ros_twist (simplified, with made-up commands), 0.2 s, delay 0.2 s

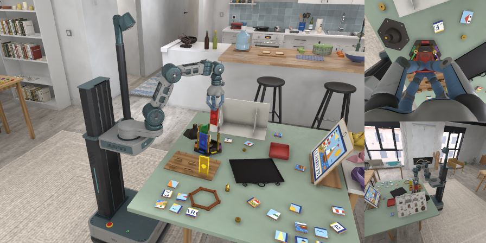R 522 301 1073, 0 0 -100, 53 -85 0, 6, tips 0 -13 156, 13 0 157, 0 12 157, -12 0 157. Base. Camera 950 -1282 1801, -34 82 -45, 92 38 0

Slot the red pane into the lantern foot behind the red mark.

twist: {linear: {x: -0.003, y: 0.001, z: -0.077}, angular: {x: 0.01, y: -0.11, z: 0.00}}
gripper: {position: 0.000}
thumb: {thumb_x: 0.000, thumb_y: 0.000, thumb_z: 0.000}
index: {index_x: 0.000, index_y: 0.000, index_z: 0.000}
middle: {middle_x: 0.005, middle_y: -0.005, middle_z: -0.001}
ring: {ring_x: 0.000, ring_y: 0.000, ring_z: 0.000}
cmd_vel: {linear: {x: 0.000, y: 0.000}, angular: {z: 0.00}}
